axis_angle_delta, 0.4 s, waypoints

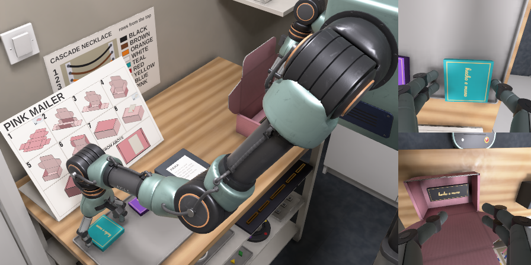R 411 -229 210, 17 15 -97, -2 99 15, 57, tips 0 -37 146, 12 37 147, -12 37 147. L 509 396 27, 0 0 -100, -7 100 0, 86, tips 0 52 146, 12 -51 146, -12 -51 147. Base. Camera -129 722 927, 51 -56 -65, -74 -67 -1

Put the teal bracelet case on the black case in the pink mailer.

right position: 0.0 0.0 0.0; gripper: 5.6; thumb: 0.0 0.0 0.0; index: 0.0 -0.1 0.0; middle: 0.0 -0.1 0.0
left position: 0.0 0.4 -0.6; thumb: 0.0 0.0 0.0; index: 0.0 0.0 0.0; middle: 0.0 0.0 0.0
base: 0.0 0.1 0.0
